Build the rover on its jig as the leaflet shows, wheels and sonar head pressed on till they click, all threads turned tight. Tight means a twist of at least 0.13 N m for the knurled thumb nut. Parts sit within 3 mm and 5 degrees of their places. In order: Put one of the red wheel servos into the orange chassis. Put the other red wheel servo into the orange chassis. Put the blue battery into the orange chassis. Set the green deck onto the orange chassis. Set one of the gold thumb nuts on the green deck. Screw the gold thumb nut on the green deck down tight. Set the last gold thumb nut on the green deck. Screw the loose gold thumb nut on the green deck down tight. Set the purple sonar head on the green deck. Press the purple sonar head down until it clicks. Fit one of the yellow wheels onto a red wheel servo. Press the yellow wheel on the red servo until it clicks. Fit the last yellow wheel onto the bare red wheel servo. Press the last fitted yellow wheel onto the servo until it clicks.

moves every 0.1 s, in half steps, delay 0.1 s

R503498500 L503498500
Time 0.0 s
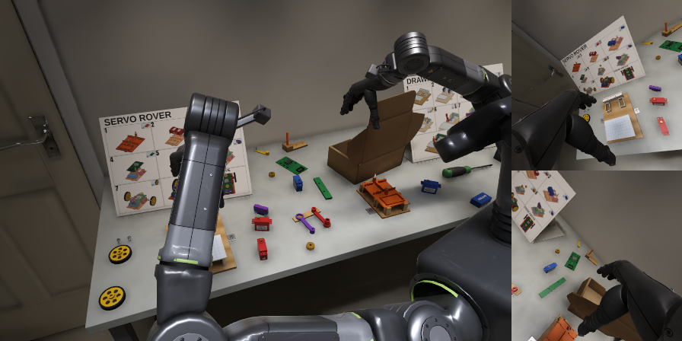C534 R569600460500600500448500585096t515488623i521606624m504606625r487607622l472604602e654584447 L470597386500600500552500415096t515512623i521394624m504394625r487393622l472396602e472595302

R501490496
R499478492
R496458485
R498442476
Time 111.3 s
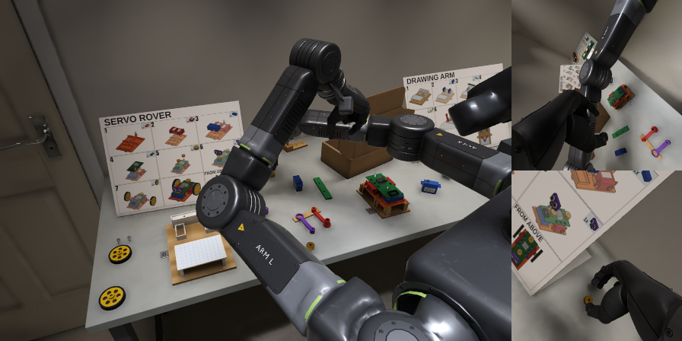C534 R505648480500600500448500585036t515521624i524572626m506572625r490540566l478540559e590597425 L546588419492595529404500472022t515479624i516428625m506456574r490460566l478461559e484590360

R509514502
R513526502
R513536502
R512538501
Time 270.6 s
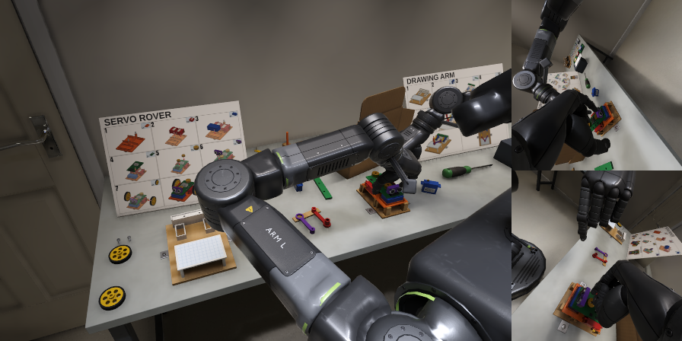C534 R593632435500600500404500473000t521544580i517550625m506544575r490540566l478538559e684584409 L575619406492593535404501473038t515490624i515417625m506456574r490460566l479461559e482582358

hold
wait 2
L485500496497494498500t500505500i500495500
L465504496495486496500t500509500i500491500
L436508495491476496500
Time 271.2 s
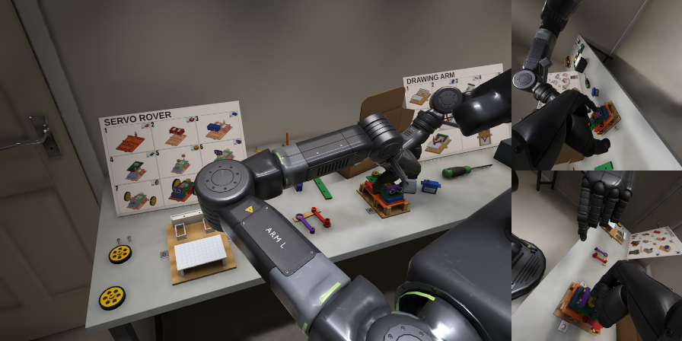C534 R594632435500600500404500473000t521544580i517549625m506544575r490540566l478538559e684584409 L574620406492594533404502471042t515492624i515414626m506456574r490460566l479461559e480583357

L411510495486468492500e443510452
L392512494483460490500e436510439
L379516494481454488500e433516429
L375516493481452488500e438518426
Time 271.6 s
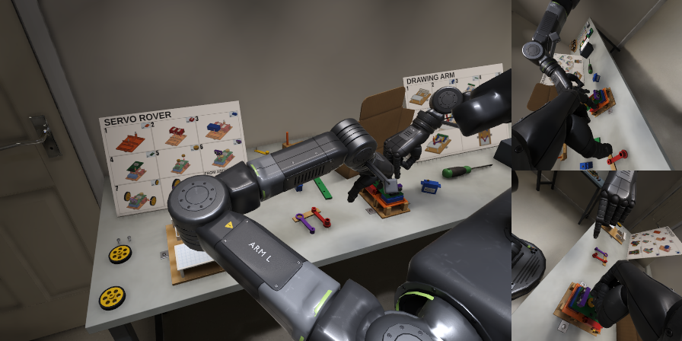C534 R593632435500600500404500473000t521544580i517549625m506544575r490540566l478538559e684584409 L555622405491597522414504449052t515499624i515408626m506456574r490460566l479461559e468585345

L374516495482452487500e444518422
L374514495484452485500e450516420
L372512494485452484500e456518416
L373510492486452482500e461518415
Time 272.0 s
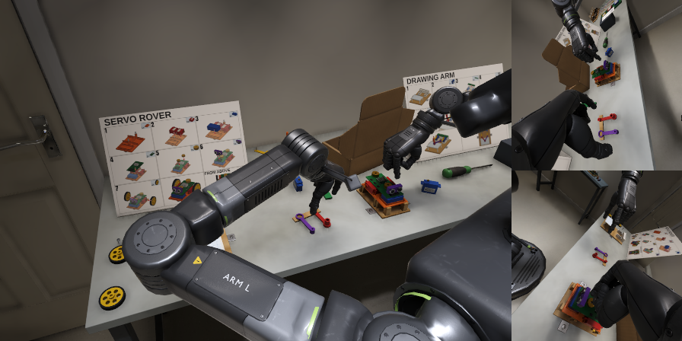C534 R593632435500600500404500473000t521544580i517549625m506544575r490540566l478538559e684584409 L529626403496600507437503422052t515499624i515408626m506456574r490460566l479461559e456589327

L373510492489452482500e467514415
L373510492490452480500
L372508491490452480500
L370508489493452480500
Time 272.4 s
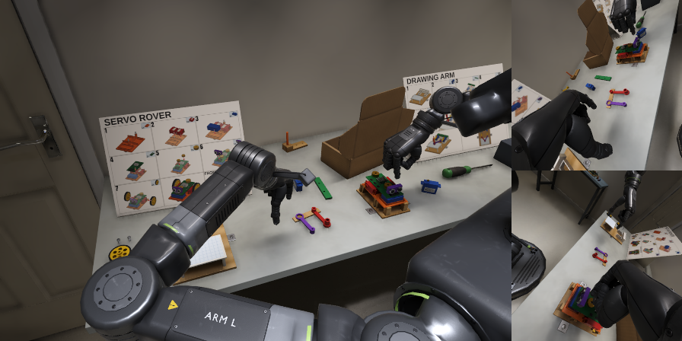C534 R593632435500600500404500473000t521544580i517549625m506544575r490540566l478538559e684584409 L504628402510600500467503406052t515499624i515408626m506456574r490460566l479461559e451593310

L370510489496454479500
L372510491498454479500e493508437
L373510489500452477500e495504444
L374508488501452478500
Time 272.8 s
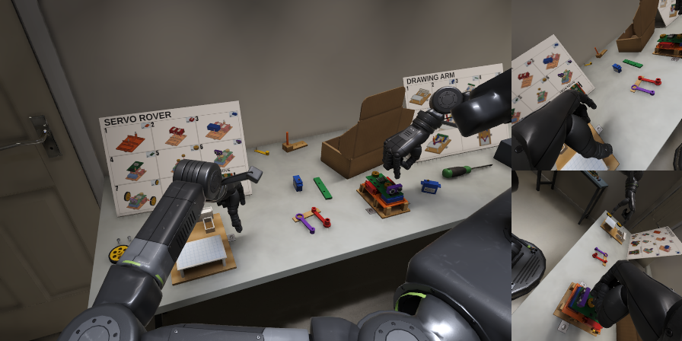C534 R593632435500600500404500473000t521544580i517549625m506544575r490540566l478538559e684584409 L478631400525597503501503400052t515499624i515408626m506456574r490460566l479461559e449595297

L371510488504452478500
L374510488506452479500
L374514488506452479500
L377518487507452480500
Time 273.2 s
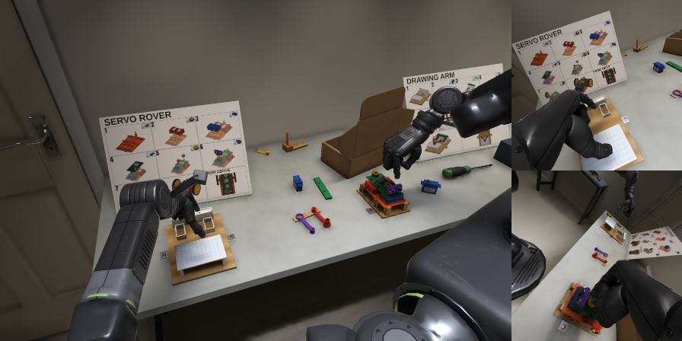C534 R593632435500600500404500473000t521544580i517549625m506544575r490540566l478538559e684584409 L452633398537591516535502406052t515499624i515408626m506456574r490460566l479461559e449597289

L377522487510452483500e502508481
L380528487513454482500e502506484
L378532486515454484500
L382536486515454484500
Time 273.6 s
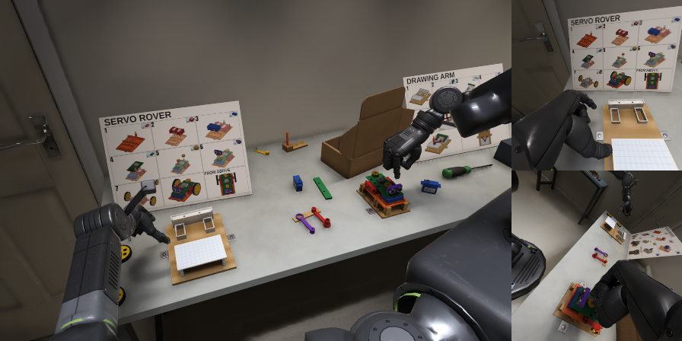C534 R593632435500600500404500473000t521544580i517549625m506544575r490540566l478538559e684584409 L427638396541584536564502423052t515499624i515408626m506456574r490460566l479461559e449599286

L387534487515454486500
L402534491514460488500
L419530491512466491500
L446526495508478493500
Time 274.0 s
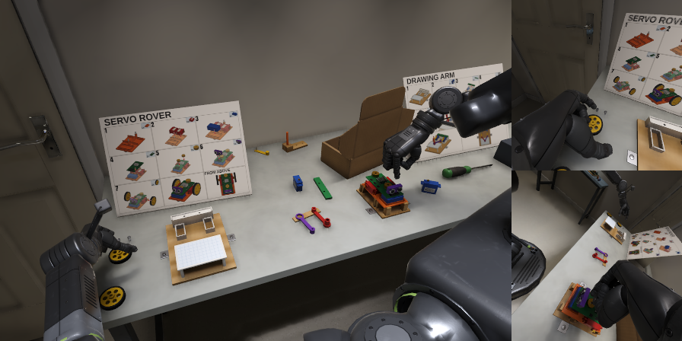C534 R593632435500600500404500473000t521544580i517549625m506544575r490540566l478538559e684584409 L405645395535575555584501445052t515499624i515408626m506456574r490460566l479461559e450604289

L470520497504486495500
L488514499
L498508499
L503502500
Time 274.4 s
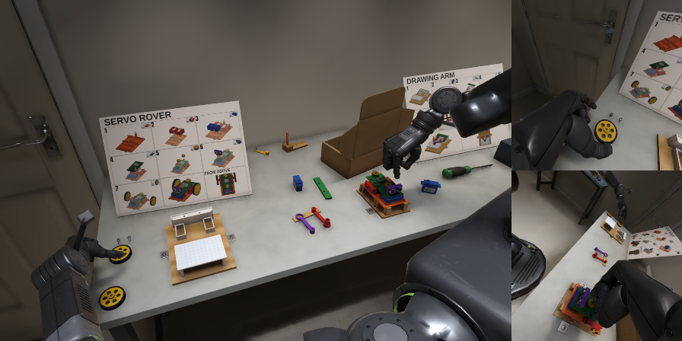C534 R593632435500600500404500473000t521544580i517549625m506544575r490540566l478538559e684584409 L398649394533573560588499453052t515499624i515408626m506456574r490460566l479461559e450606290

hold
hold
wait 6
L503496500
L506496499
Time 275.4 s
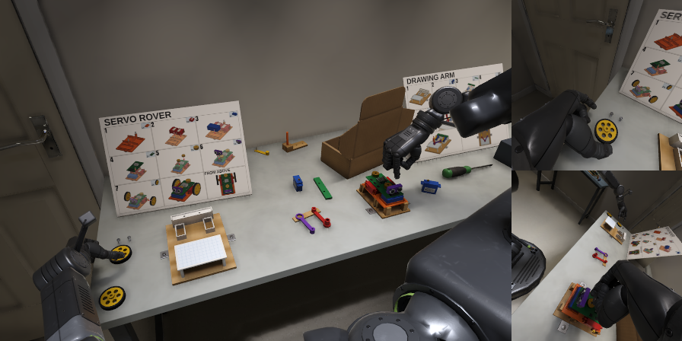C534 R593632435500600500404500473000t521544580i517549625m506544575r490540566l478538559e684584409 L398650394533573560588500453052t515499624i515408626m506456574r490460566l479461559e450606290

hold
L501496498
hold
hold
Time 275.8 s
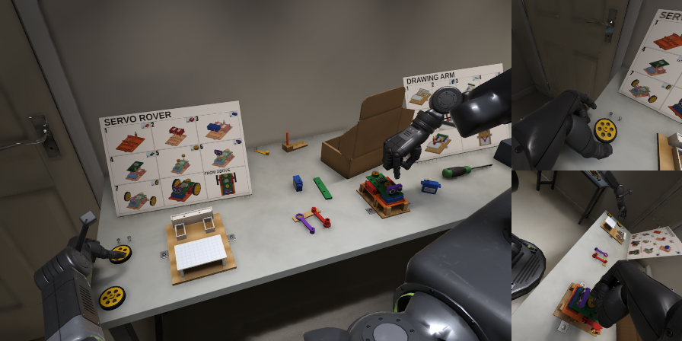C534 R593632435500600500404500473000t521544580i517549625m506544575r490540566l478538559e684584409 L399649394533573560588500453052t515499624i515408626m506456574r490460566l479461559e450606290

L503506502
L506516505502500501500
L508528509
L510536513
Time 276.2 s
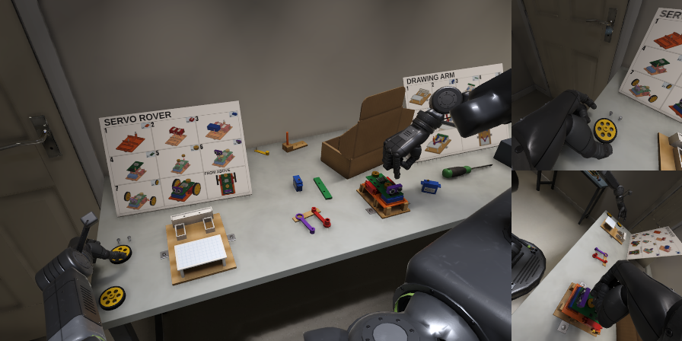C534 R593632435500600500404500473000t521544580i517549625m506544575r490540566l478538559e684584409 L399652395532573560588500453052t515499624i515408626m506456574r490460566l479461559e450607291

L511536516
L511530516
L507516510
L505508506
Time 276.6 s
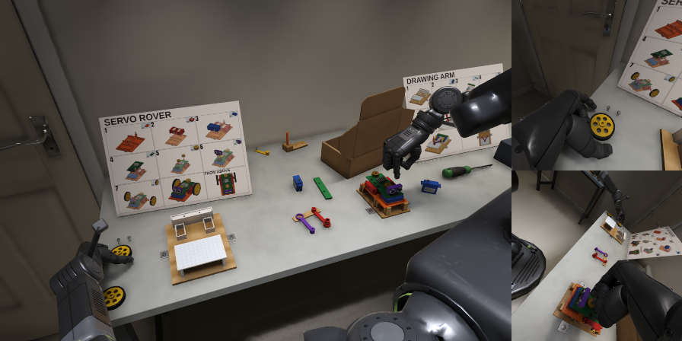C534 R593632435500600500404500473000t521544580i517549625m506544575r490540566l478538559e684584409 L401659399532573560588500453052t515499624i515408626m506456574r490460566l479461559e451611294

L503502502
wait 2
Lt500496500i500502500
Lt500494500i500505500
Lt500494500
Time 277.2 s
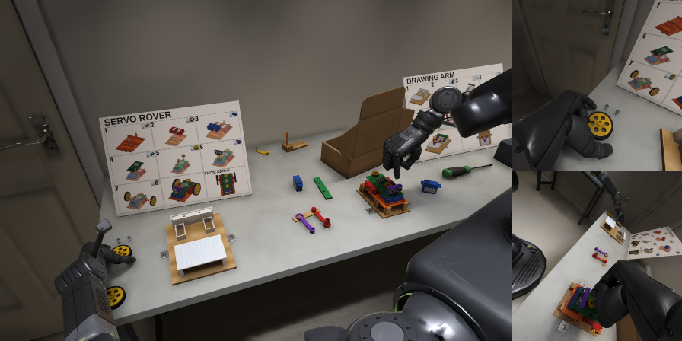C534 R593632435500600500404500473000t521544580i517549625m506544575r490540566l478538559e684584409 L402660399532573560588500453050t515497624i515409626m506456574r490460566l479461559e451611295

L501498498t500494500i500504500
Lt500494500i500505500
Lt499495500
Lt499495500i500505500
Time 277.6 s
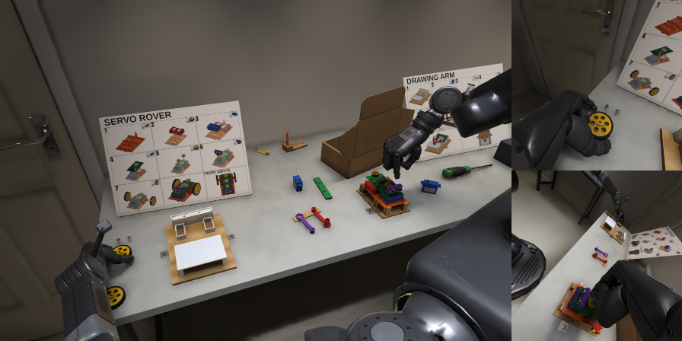C534 R593632435500600500404500473000t521544580i517549625m506544575r490540566l478538559e684584409 L402660399532573560588500453040t516490624i515415626m506456574r490460566l479461559e451611295

Li500505500
Lt499496500i500505500
Lt499495500i500505500r500500499
Lt500485499i501514499m500500498r500500497l500499498
Lt501475496i502523496m500500497l501500497
Lt501474495i502525495m500500497r500500497l501500497
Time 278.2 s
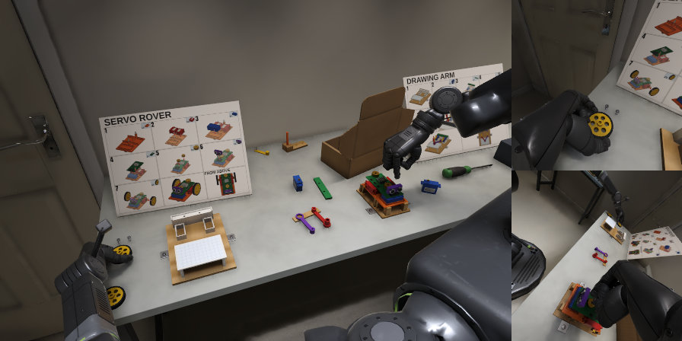C534 R593632435500600500404500473000t521544580i517549625m506544575r490540566l478538559e684584409 L402660399532573560588500453035t516487624i515419626m506456573r490460564l479461558e451611295

Lt501473494i502527494m500500497r500500497l501500497
Lm500500497r500500497
Lm500500497r500500497l500500498
Lm500500497r500499497l500500498
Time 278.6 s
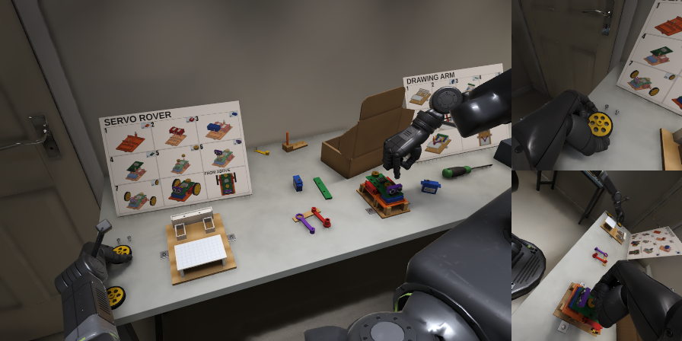C534 R593632435500600500404500473000t521544580i517549625m506544575r490540566l478538559e684584409 L402660399532573560588500453033t516486624i515420625m506456568r490460560l479461554e451611295

hold
R501482498 L501496498m500500497r500499498l500499498
R501454498 L501488498
R501432498 L501468498m500500497r500499498e495478496
R501426498 L500442500
